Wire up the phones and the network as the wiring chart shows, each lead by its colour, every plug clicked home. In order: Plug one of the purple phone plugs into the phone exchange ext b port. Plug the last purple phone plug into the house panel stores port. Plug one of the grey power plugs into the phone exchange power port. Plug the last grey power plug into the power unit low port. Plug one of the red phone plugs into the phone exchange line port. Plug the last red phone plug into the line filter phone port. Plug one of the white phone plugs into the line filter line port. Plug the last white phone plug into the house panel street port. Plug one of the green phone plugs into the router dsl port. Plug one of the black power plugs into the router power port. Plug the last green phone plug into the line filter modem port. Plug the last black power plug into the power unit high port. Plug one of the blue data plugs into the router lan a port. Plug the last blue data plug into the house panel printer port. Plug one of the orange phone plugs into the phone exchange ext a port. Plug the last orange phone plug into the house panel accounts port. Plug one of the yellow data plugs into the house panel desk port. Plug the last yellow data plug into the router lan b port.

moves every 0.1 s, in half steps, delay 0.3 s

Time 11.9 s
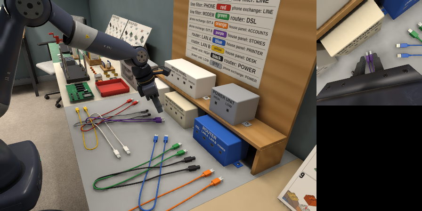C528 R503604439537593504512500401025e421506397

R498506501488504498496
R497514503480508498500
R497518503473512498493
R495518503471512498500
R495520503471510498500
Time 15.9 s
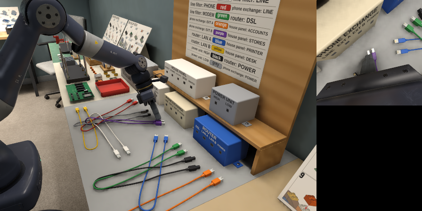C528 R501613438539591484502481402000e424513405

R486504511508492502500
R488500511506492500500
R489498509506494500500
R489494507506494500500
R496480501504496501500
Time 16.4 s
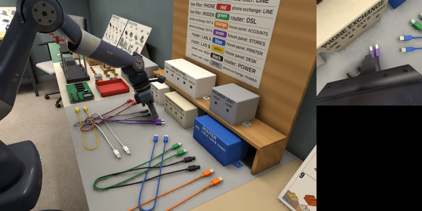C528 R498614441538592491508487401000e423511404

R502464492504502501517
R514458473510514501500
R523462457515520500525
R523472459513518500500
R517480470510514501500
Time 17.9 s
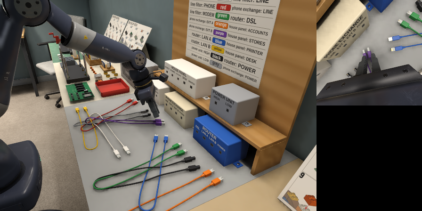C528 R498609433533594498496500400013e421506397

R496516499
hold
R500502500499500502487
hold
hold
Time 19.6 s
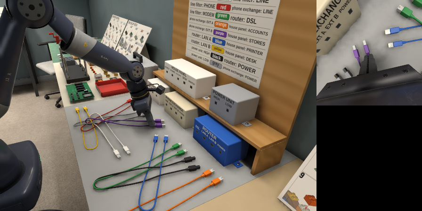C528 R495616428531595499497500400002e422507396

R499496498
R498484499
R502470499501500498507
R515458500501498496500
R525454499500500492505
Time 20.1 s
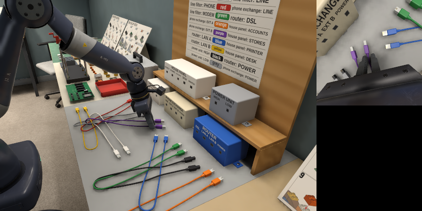C528 R495615427531595499497500400013e422506395

R528462498498500491500
R524474497500500492500
R513488498
R502496499
hold
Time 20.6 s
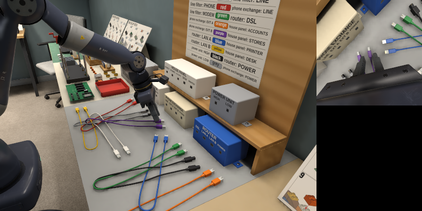C528 R501606427536593499497500400025e420504393

hold
R500502500494502500497
R499506502485504500495
R499512504477506501500
R501514504472508502497
R501516504470510502500
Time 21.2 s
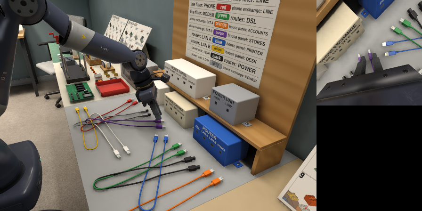C528 R502605427537593496496497400020e420505394

R499518504473508500500
R499522504481506501500
R499524502489504501500
R500522500
R499518498498500499500
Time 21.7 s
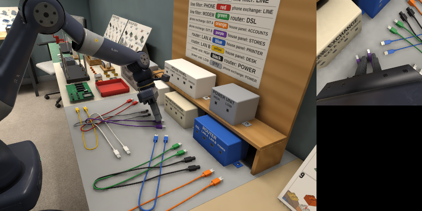C528 R502611429534589469489472405017e426513405

R499510498
R499504498
R497504495
R497504491
R497504489
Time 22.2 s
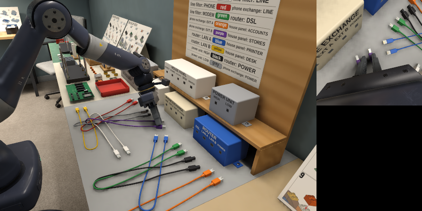C528 R502614429534588467488469406018e427516407

R498504487
R497506489
R497506489
R498506491
R498506493
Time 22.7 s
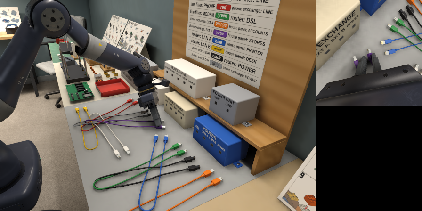C528 R502614427534588467488469406018e427515406

R498502493
R498500491
hold
hold
R499500498500500500483
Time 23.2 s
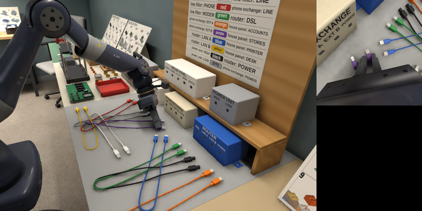C528 R501616425534588467488469406017e427514405

hold
hold
hold
hold
hold
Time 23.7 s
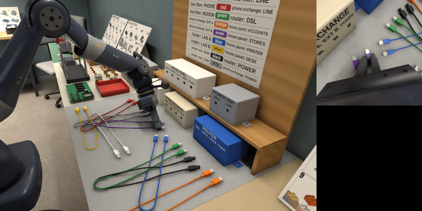C528 R501615425534588467488469405014e427514405

R501486498500494500500
R502470499500488500500
R503464503504484499500
R504472507507480498500
R506480508509480498500
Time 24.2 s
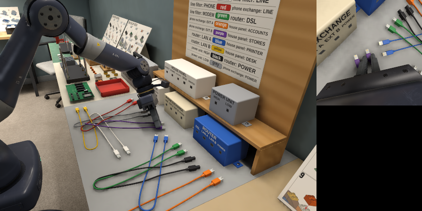C528 R502612425535588469492469405013e426513404

R506486508511480499500
R508488509511482499500
R508492509511482499500
R506494508511482499500
R506496508511482499500
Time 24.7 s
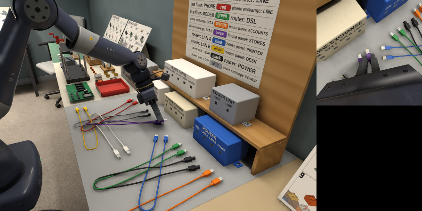C528 R503608427540590482508476403013e423509400

R505496510513482500500
R505496510512482502500
R506496508512482502500
R505498510512482502500
R503500509512482502500
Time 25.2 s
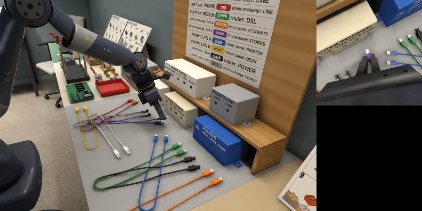C528 R505607430543590498525486404013e421507396

R503500509512482502500
R504500507510484503500
R505500506508488502500
R501500504506492502500
R499498502
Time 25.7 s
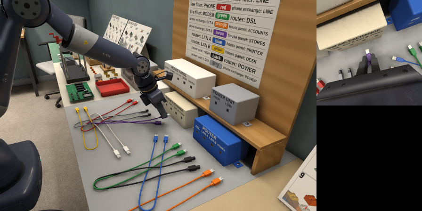C528 R507607433539591516542498409013e423506392

hold
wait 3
R501498498
R504498499
R508498500499500502500
R508498500
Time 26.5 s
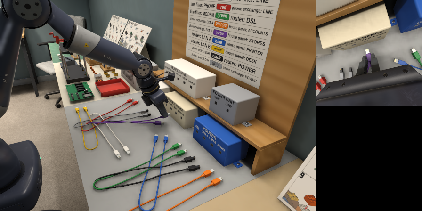C528 R507607434538590519545500411013e423506392

R508498500
R510498501498500499500
R510498501498500501500
R510498503
R510498503
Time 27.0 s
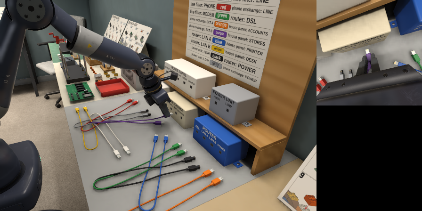C528 R509606435537591519545500411013e425507392

R510498503
R510498503
R508500502
R510500503
R510498503
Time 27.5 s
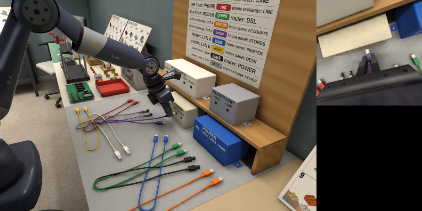C528 R512606436536591518545500411013e427509393

R511498505
R515498506
R519498508
R517498507
R517498507
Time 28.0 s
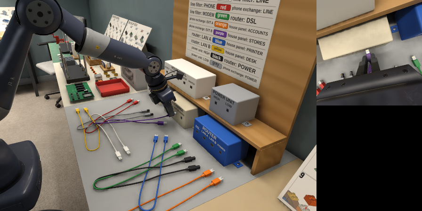C528 R514606436535592517545500411013e429511394

R521498508
R522498509
R519498508
hold
hold
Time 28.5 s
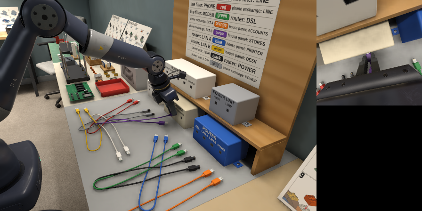C528 R516606438535592517545500411013e430512395

hold
R512498503
R508498502
R502498499
R499498498
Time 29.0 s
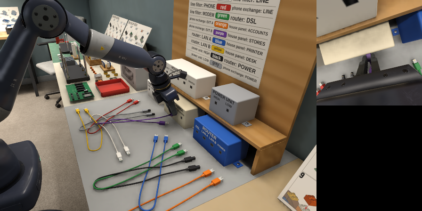C528 R516606438534593517545500411013e431513395

R497498497
hold
hold
R497498497500500500512
hold
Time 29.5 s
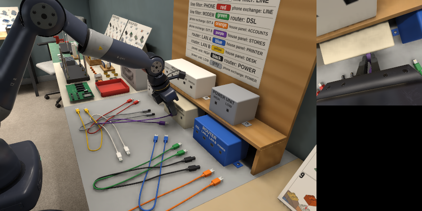C528 R516607438536591518545500411013e430512395

hold
hold
R499494498
R493478496
R487462494500504500495
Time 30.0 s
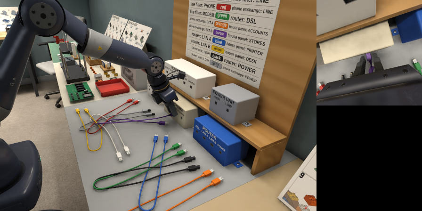C528 R516607437536591518545500411025e430511395

R481458494500518500500
R478464496499528502491
R480478498499534502500
R483488501499536502495
R485496502499536502500
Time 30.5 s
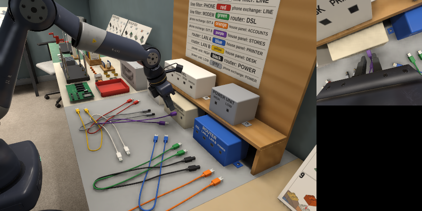C528 R512598436538592513534500406014e424507394

R487502502499536502492
R487510502499536502500
R487516502499534502500
R490526499499526502500
R494530500501516502500
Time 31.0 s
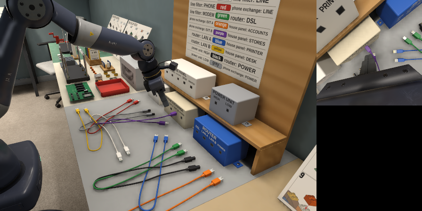C528 R509598437538592501504500400000e422507396

R496518499
hold
hold
hold
R492514500500504500500
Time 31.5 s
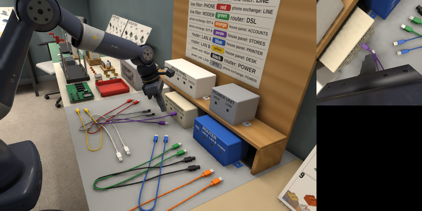C528 R507604437536593495487500401000e424510400

R488528498500506500500
R490538497
R495540494
R496530486
R496510478501500498520
R497500482
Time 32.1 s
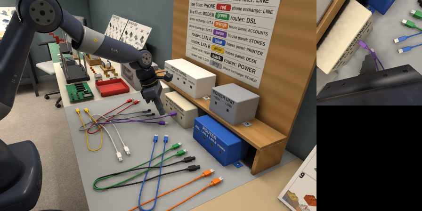C528 R505609437536593494484500401000e425511401

hold
hold
hold
hold
R499500498
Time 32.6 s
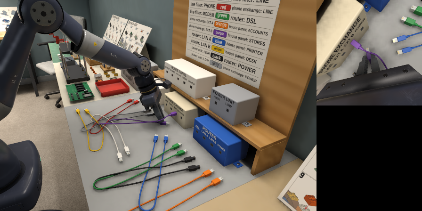C528 R505613434537593494484500401017e426511400

R499506498
R499512498
R499512498
R499508498
R499504498
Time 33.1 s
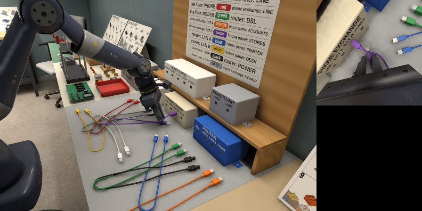C528 R505614434537593494484500401020e426511400

hold
hold
R499498498500500500480
hold
hold
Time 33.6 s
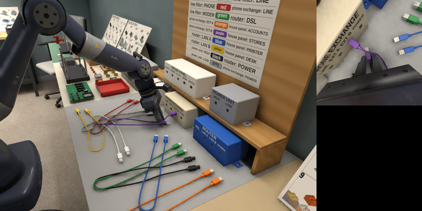C528 R505616434537593494484500401020e427512401

hold
hold
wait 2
R500480500
R500458500
R499440498
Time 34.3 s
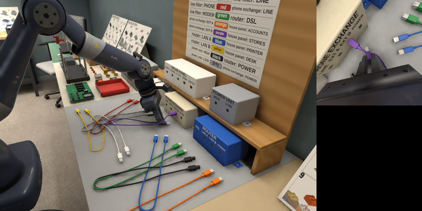C528 R505616434537593494484500401013e427512401

R499428498
R501420498
R501414502
R499416518501490496500
R492424533501480496500
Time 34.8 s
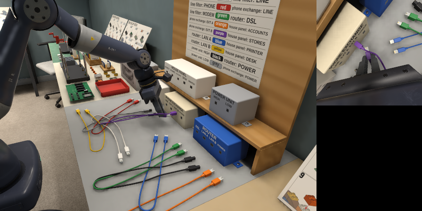C528 R504605434536593494484500401013e423508398

R484444545499474496500
R482464553499470496500
R483476556501468496500
R485482550502470499500
R486486540501476498500
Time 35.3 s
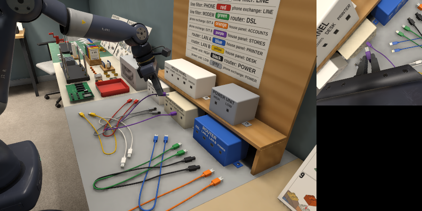C528 R503585441539592499497500400013e416503396

R489488530501482498500
R490488526501484498500
R491488524502486499500
R493488525502486499500
R493488525501486498500
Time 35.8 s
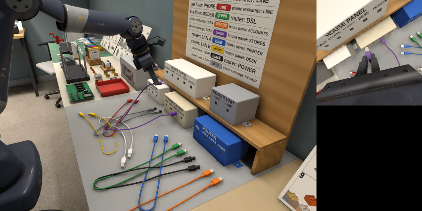C528 R499580453540591509521500402013e413503398

R493490525501486498500
R493490525502486499500
R500494527502486499500
R508498529501486498500
R517506526500490500500
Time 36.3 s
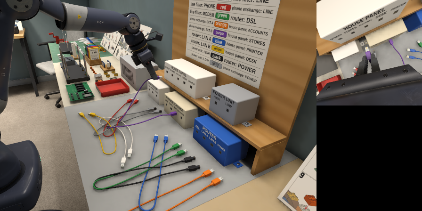C528 R497578461540590515535500406013e412503399

R523512519
R527514514500498500500
R524512511
R513506504
hold
